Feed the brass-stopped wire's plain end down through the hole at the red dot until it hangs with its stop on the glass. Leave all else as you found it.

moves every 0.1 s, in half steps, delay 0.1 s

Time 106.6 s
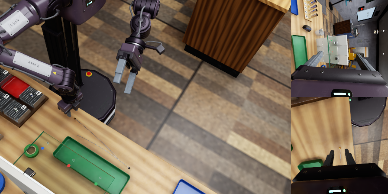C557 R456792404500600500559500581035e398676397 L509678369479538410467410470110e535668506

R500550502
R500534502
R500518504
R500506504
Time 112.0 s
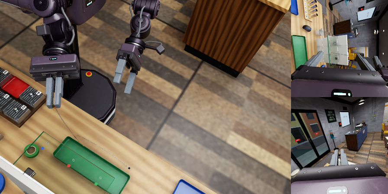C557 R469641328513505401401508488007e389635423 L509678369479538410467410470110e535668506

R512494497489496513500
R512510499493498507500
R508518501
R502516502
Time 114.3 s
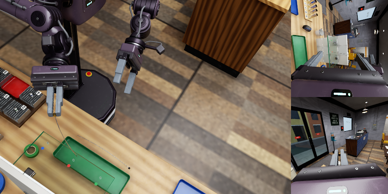C557 R469647326514500401401500486007e387636424 L509678369479538410467410470110e535668506

R494500503
R496500504
R498500504
hold
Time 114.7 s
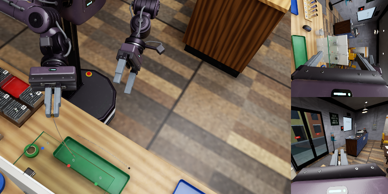C557 R468648326514500401401500486007e386637424 L509678369479538410467410470110e535668506

R500498504
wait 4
R500500504
hold
R498500504
R498500504
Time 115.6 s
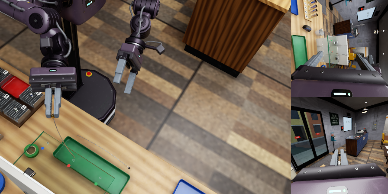C557 R468648326514500401401500486007e386637424 L509678369479538410467410470110e535668506

R498500502
R498500502
R498500502
R496500502
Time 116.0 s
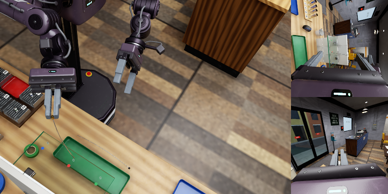C557 R467649325514500401401500486007e386637424 L509678369479538410467410470110e535668506

R496500502
R496500504
R496500504
R498500502
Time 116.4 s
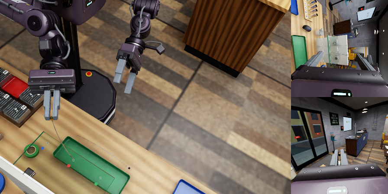C557 R467649325514500401401500486007e386637424 L509678369479538410467410470110e535668506

R498500502
R498504504
R500506506
R500506504
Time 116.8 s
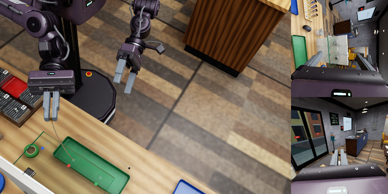C557 R467650324514500401401500486007e386637424 L509678369479538410467410470110e535668506

R498504504
hold
hold
hold
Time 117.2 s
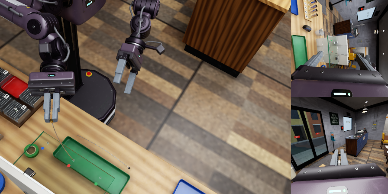C557 R467652324514500401401500486007e386637424 L509678369479538410467410470110e535668506

R504514504500502500500
R508536505500504500500
R512558503500506502500
R516574503500510500500
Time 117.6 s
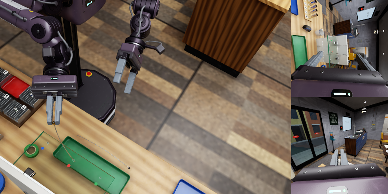C557 R468657325512500401401500488007e387638422 L509678370479538410467410470110e535668506

R516580505500510500500
R512580505500510500500
R510580505498510500500
R510580505498510500500
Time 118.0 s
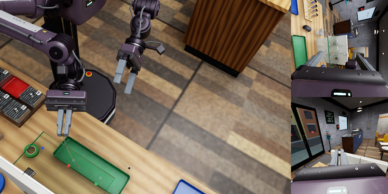C557 R471676324505500400400500495007e393646410 L509678369479538410467410470110e535668505

R507582507500508500500
R508582505500508500500
R505580506500508500500
R503582506500506500500
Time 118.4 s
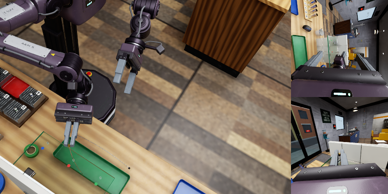C557 R473694325498500400400500502007e397663400 L509678369479538410467410470110e535668506

R504580504500504500500
R503578506500504500500
R502568506
R500556504500502500500
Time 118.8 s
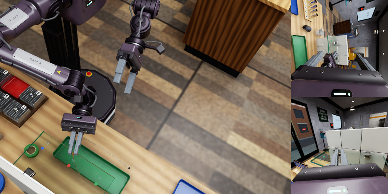C557 R474713325493500400400500507007e402669396 L509678369479538410467410470110e535668506

R500538504
R498526504
R498514504
R498508504
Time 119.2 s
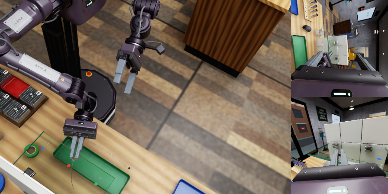C557 R474721325492500400400500508007e406670395 L509678369479538410467410470110e535668506

hold
hold
L500498504
hold
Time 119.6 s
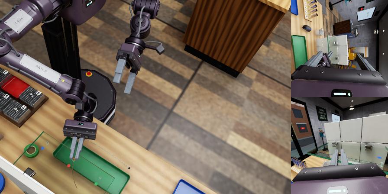C557 R474722325492500400400500508007e407669394 L509678369479538410467410470110e535668506

hold
hold
hold
hold
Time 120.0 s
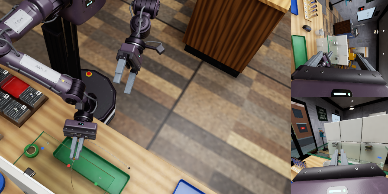C557 R474722325492500400400500508007e407670394 L509678369479538410467410470110e535668506

hold
R500498504500500500517
hold
hold
